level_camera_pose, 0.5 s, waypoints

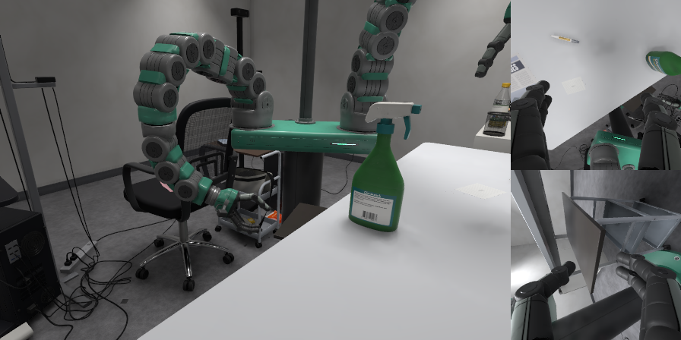R 16 451 858, 90 43 -7, -43 90 3, 59, tips 0 -39 145, 12 38 147, -12 37 147. L 539 10 671, 0 100 0, -99 0 -10, 126, tips 0 75 145, 12 -74 147, -12 -74 147. Camera 1097, 0 32 95, 100 0 0
R504613464590543493457590503059t500500500i500500500m500500500 L635502418500600500401500490126t500500500i500500500m500500500

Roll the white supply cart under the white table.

R494602469590543494457590503059
